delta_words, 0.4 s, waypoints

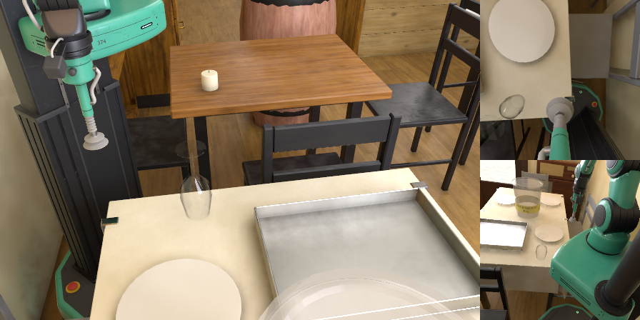R -275 416 632, -1 100 -1, -99 -1 -17, 40. Camera 682, -1 59 81, 100 2 0

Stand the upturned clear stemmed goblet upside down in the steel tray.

R right 120 down 20 away 93 tipnear 12 cw 4 tipright 13
